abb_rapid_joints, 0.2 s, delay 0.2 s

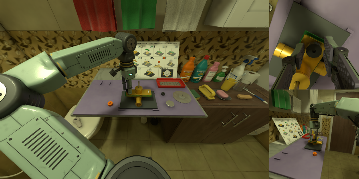R joints -73 118 72 109 58 96 -164, 635 72 104, 0 0 -100, 85 52 0, 34. Torso joints 605. Base. Camera 241 6 439, 76 6 -65, 7 -100 0
MoveAbsJ [-72.8,117.7,72.5,109.1,58.1,95.7,-163.8], vmax, fine, tool0;
g_MoveTo 33.7;
Set_torso [605.2];
Set_base [0.0,0.0,0.0];

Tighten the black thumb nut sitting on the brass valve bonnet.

MoveAbsJ [-71.5,113.9,70.1,109.2,60.7,99.2,-147.0], vmax, fine, tool0;
g_MoveTo 9.8;
Set_base [0.0,0.1,0.0];
